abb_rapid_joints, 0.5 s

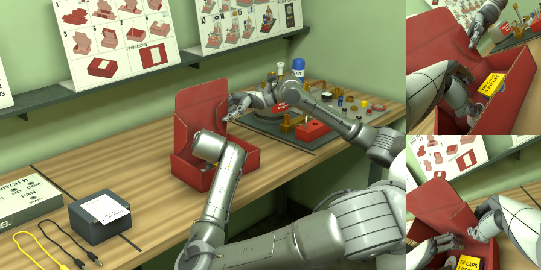R joints 54 28 -24 87 60 -54 64, 807 -39 937, 1 87 -50, 100 -2 0, 7, tips 17 42 132, 25 65 134, 7 66 134, -11 67 132. L joints 45 29 -34 103 31 -59 25, 755 63 845, 35 -23 -91, -76 49 -42, 62, tips 13 -14 133, 25 -92 136, 6 -92 135, -12 -94 132. Torso joints 558. Base. Camera -319 886 1573, 72 -54 -43, -61 -79 -2
T_ROB_R: MoveAbsJ [53.9,28.4,-24.5,87.0,59.8,-54.2,64.0], vmax, fine, tool0;
T_ROB_R: g_MoveTo 7.3;
T_ROB_R: Set_thumb [17.3,42.2,132.2];
T_ROB_R: Set_index [24.7,64.9,133.9];
T_ROB_R: Set_middle [6.9,66.4,134.2];
T_ROB_R: Set_ring [-11.0,67.3,132.4];
T_ROB_L: MoveAbsJ [45.2,29.4,-34.5,102.6,30.7,-58.6,25.0], vmax, fine, tool0;
T_ROB_L: g_MoveTo 62.3;
T_ROB_L: Set_thumb [12.7,-13.8,132.8];
T_ROB_L: Set_index [24.7,-92.2,135.8];
T_ROB_L: Set_middle [6.2,-92.5,135.3];
T_ROB_L: Set_ring [-11.8,-93.6,131.7];
Set_torso [558.3];
Set_base [0.0,0.0,0.0];

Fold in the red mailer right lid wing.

T_ROB_R: MoveAbsJ [52.1,31.0,-22.9,89.2,62.1,-55.2,62.9], vmax, fine, tool0;
T_ROB_R: g_MoveTo 23.3;
T_ROB_R: Set_thumb [15.9,31.5,132.8];
T_ROB_R: Set_index [24.9,74.3,135.2];
T_ROB_R: Set_middle [6.0,74.0,134.4];
T_ROB_R: Set_ring [-11.0,75.1,130.0];
T_ROB_L: MoveAbsJ [44.7,29.3,-34.5,102.3,30.3,-57.8,24.8], vmax, fine, tool0;
T_ROB_L: g_MoveTo 70.6;
T_ROB_L: Set_thumb [11.7,-5.1,134.1];
T_ROB_L: Set_index [24.6,-92.3,135.8];
T_ROB_L: Set_middle [6.2,-92.6,135.4];
T_ROB_L: Set_ring [-10.7,-93.2,130.7];
Set_base [0.0,-0.1,0.0];
